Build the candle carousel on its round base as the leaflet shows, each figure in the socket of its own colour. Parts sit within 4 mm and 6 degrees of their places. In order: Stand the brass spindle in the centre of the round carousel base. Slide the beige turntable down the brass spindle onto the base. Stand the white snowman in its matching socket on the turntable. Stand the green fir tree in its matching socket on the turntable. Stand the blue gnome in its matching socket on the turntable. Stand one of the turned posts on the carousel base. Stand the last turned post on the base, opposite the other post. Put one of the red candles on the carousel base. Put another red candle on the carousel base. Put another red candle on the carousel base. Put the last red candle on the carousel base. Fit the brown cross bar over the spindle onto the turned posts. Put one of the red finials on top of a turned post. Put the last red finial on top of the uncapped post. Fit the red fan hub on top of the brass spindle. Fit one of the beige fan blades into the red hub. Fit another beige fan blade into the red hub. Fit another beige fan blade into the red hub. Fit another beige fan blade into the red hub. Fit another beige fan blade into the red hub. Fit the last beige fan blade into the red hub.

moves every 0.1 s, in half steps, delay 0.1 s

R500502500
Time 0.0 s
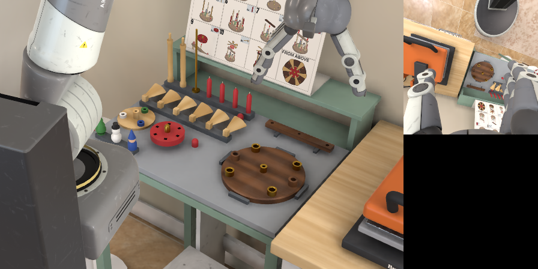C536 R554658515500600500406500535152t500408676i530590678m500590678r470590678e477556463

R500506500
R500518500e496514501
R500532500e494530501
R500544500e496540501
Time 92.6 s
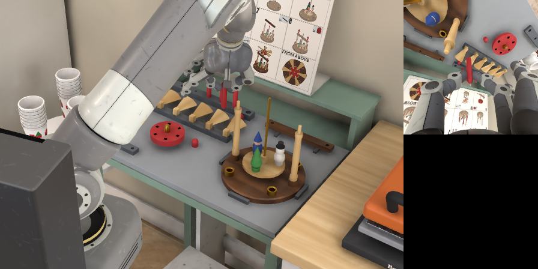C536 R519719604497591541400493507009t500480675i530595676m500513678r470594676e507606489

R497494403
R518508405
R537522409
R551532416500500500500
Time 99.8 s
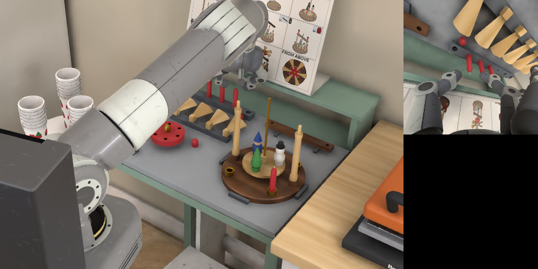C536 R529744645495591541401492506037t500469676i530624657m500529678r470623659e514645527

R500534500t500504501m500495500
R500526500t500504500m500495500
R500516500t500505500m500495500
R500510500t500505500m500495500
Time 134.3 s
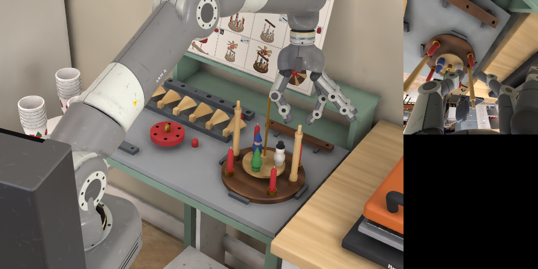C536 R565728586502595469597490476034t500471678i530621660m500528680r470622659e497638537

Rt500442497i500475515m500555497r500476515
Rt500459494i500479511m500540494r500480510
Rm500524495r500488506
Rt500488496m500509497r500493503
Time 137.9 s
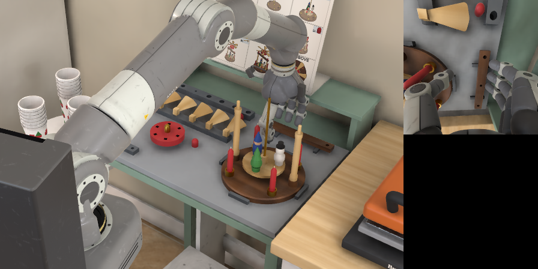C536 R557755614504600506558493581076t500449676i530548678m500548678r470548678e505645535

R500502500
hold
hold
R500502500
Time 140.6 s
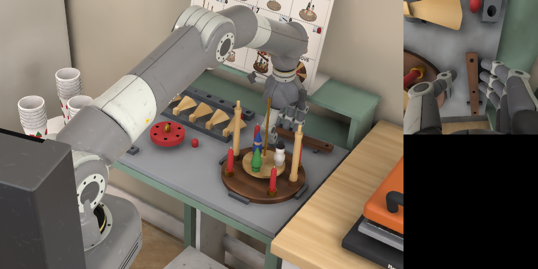C536 R559761616504600506558493581051t500456676i530531678m500531678r470531679e506652538

Rt500506500i500495500m500495500r500494500
Ri500495500m500495500r500494500
Rt500506500i500495500m500495500r500494500
Rt500506500i500495500m500495500r500494500
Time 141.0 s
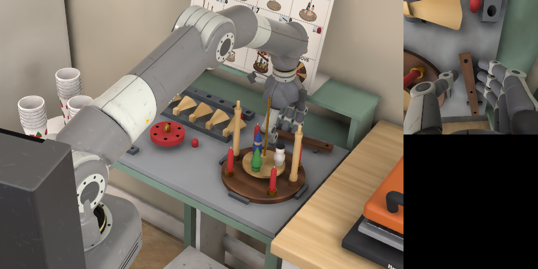C536 R559761616504600506558493581041t500460676i530525678m500525678r470524679e506652538

Rt500506500i500495500m500495500r500493500
Rt500506499i500495500m500495500r500493499
Rt500506499i500495500m500495500r500493499
Rt500506500i500495500m500495500r500500499
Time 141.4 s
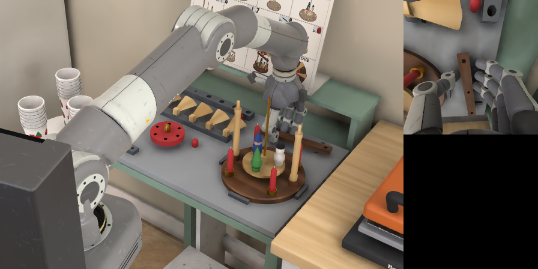C536 R559761616504600506558493581029t500466676i530518678m500518678r470516679e506652538

Rt500505500i500495500m500495500
Rt500505500i500494500m500495500
Rt500501500i500499500m500495500
Rt500504499i500498499m500498499r500499500
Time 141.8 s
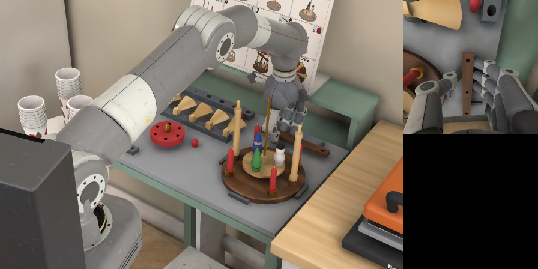C536 R559761616504600506558492581021t500469676i530513679m500514679r470516678e506652538

Rt500508497i500497498m500497498r500496499
Rt500513496i500494497m500495497r500494498
Rm500494497
hold
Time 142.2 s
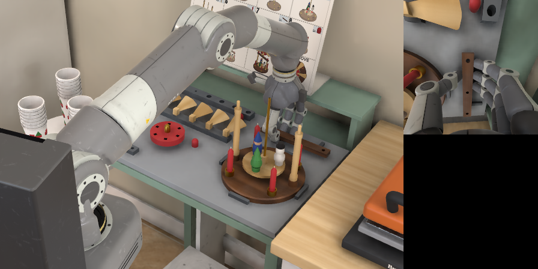C536 R559761616504600506558492581019t500471676i530513678m500514678r470515677e506652538

hold
R500494500
R501486496
R501480484500498500500
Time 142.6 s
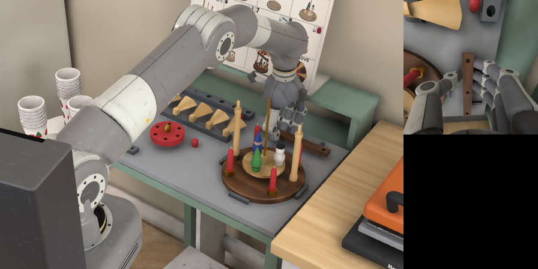C536 R559760616504600506558492581019t500471676i530513678m500514678r470515677e506652537

R500474467
R499462453500498502500
R497452445
R493438453
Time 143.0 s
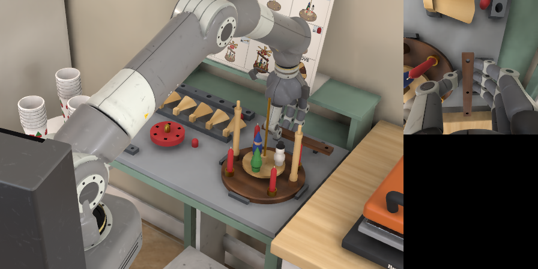C536 R559753608504600507557492582019t500471676i530513678m500514678r470515677e506642533

R485428466498500502500
R475418478e479436467
R466414482e471434469
R461412479496502501500e463434471
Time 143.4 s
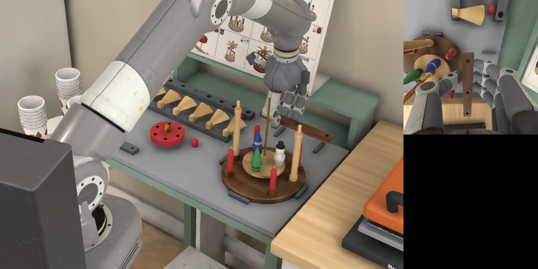C536 R555736601503600507557492582019t500471676i530513678m500514678r470515677e503626525

R458414476
R460418473496502501500
R460418471
R461422467498502500500
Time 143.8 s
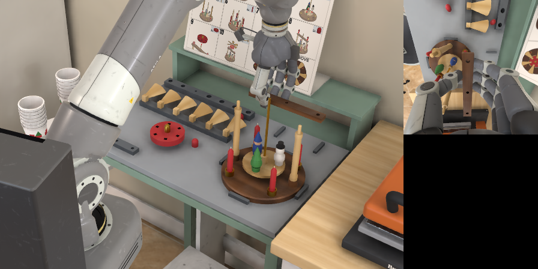C536 R547717595504600506558493581019t500471676i530513678m500514678r470515677e495612517

R462430463
R463448460
R468468464498502502500
R478488474
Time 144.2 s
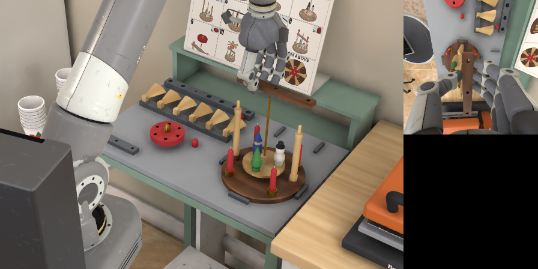C536 R539703586504600506559493581019t500471676i530513678m500514678r470515677e486600507

R489500486
R497506495
R498504498
hold
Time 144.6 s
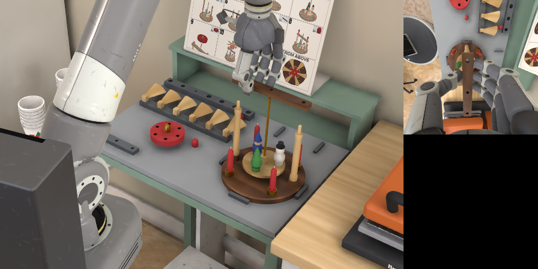C536 R536702584503600505559494580019t500471676i530513678m500514678r470515677e483597504

hold
hold
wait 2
R500508498
R500516498498500498500
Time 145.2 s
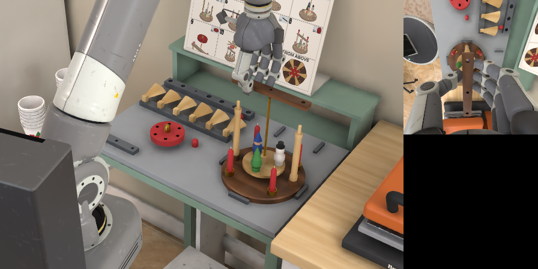C536 R536702584503600505559494580019t500471676i530513678m500514678r470515677e483597504

R500516498
R500514500
R500514500
R500518500
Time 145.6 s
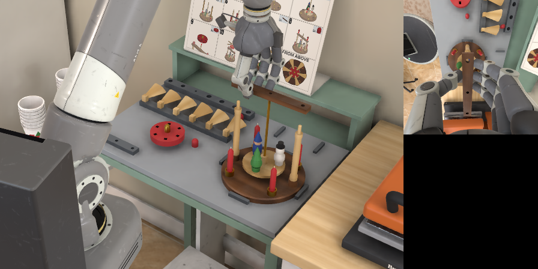C536 R536705583504600504559494580019t500471676i530513678m500514678r470515677e483598505

R500524500
R500530500
R500534500
R500532500
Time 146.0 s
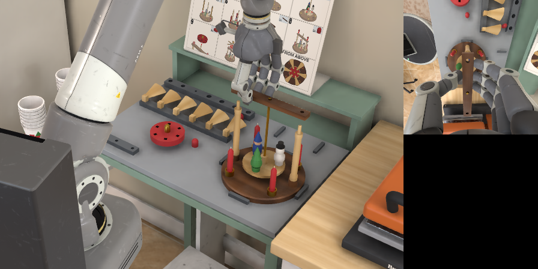C536 R536710583504600504559495580019t500471676i530513678m500514678r470515677e485599506

R500526500
R500518500
R500514500
R500514500
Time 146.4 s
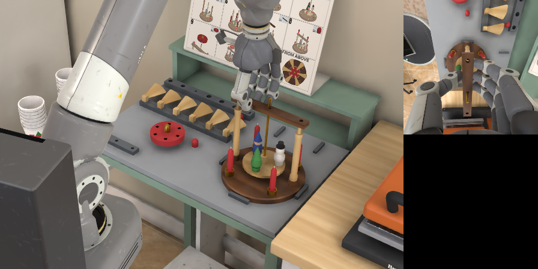C536 R536715583504600504559495580019t500471676i530513678m500514678r470515677e486601508

R500520498
R500524498i500495499m500493498r500494498
R500522500
R500516500
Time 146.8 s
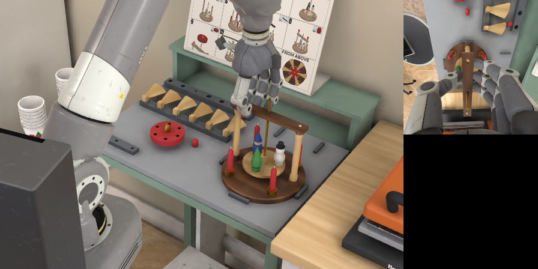C536 R536719583504600504559495580019t500471676i530513678m500514678r470515677e487602509

hold
hold
hold
R500504500t500511497i500496498m500494498r500496499
Rt500501502i500508504m500505502r500506502
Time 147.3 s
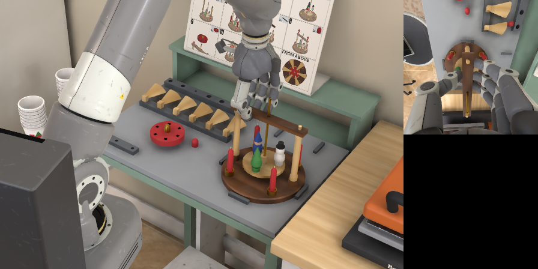C536 R536721583504600504559494580019t500471676i530513678m500513678r470514677e487602510

Rt500477507i500538507m500529507r500541508
Rt500452505i500587494m500549506r500587495
Rt500444499i500589483m500557500r500595480
Rt500457495i500570473m500549494r500561479
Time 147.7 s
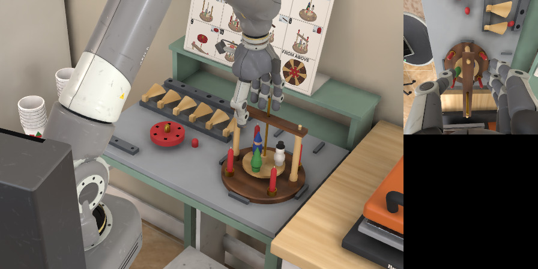C536 R536721583504600504559494580082t500443683i530571684m500549686r470574684e487602510

Rt500474494m500532493r500526485
Rt500487496i500518487m500517495r500514489
Rt500494498r500511491
R500500500t500501498m500498499
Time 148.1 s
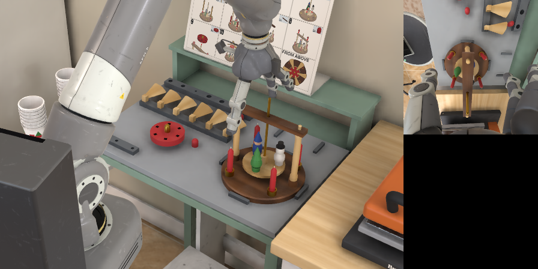C536 R536721583504600504559494580152t500410677i530621660m500588679r470617663e487602510

R500494500t500510499m500489500
R500486500m500488500
R496484501500504500500t500510499m500489499
R493486505500508502500t500508499m500490499
